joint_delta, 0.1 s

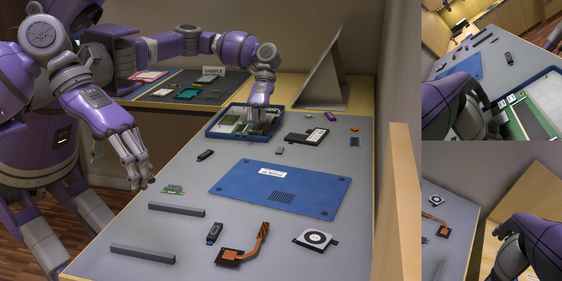R joints 120 58 -57 119 -109 97 -126, 514 -215 220, 0 0 -100, 100 0 0, 96, tips 15 -12 123, 21 106 124, 4 106 125, -13 107 122. L joints 119 95 -93 91 128 -78 -83, 377 447 37, -5 -1 -100, -28 96 0, 15, tips 17 -26 106, 17 -69 108, 6 -42 71, -10 -41 62. Torso joints 312. Base. Camera 983 -604 514, -55 74 -39, 82 58 -5

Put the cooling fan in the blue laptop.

L504502511501498487510499t500500500i500501500m500499503r500501503 B500500500
